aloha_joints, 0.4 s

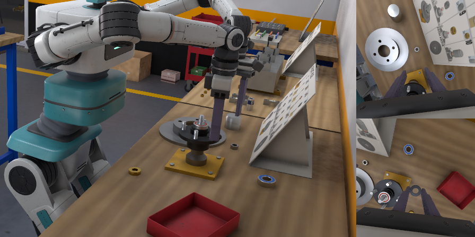R joints 116 27 -112 88 -67 82 44, 498 -136 158, 0 0 -100, 18 -98 0, 39. L joints 120 19 -117 88 -60 76 140, 482 84 156, 0 0 -100, 99 -15 0, 62. Torso joints 307. Base. Camera 733 -1310 625, -26 90 -35, 94 31 10
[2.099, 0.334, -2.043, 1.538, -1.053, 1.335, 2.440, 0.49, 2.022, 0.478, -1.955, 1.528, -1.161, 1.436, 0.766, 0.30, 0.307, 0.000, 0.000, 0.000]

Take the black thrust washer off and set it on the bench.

[2.139, 0.131, -1.941, 1.471, -0.972, 1.385, 2.531, 0.49, 1.906, 0.538, -2.030, 1.440, -1.245, 1.338, 0.621, 0.20, 0.307, 0.000, 0.000, 0.000]
